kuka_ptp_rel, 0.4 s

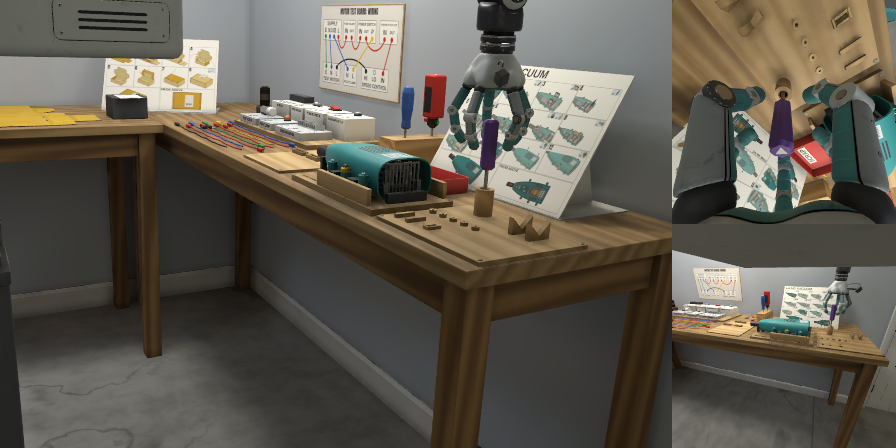R joints -3 63 61 3 54 -91, 761 47 1001, 4 4 -100, -3 100 4, 80, tips 0 -48 147, 45 -15 147, 28 38 147, -28 39 146, -45 -15 146. Torso joints 856. Base. Camera -69 -916 1179, 46 84 -27, 88 -47 4

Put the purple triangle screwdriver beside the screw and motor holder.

PTP_REL {A1 0.03, A2 -10.77, A3 7.69, A4 -0.10, A5 3.08, A6 0.15}
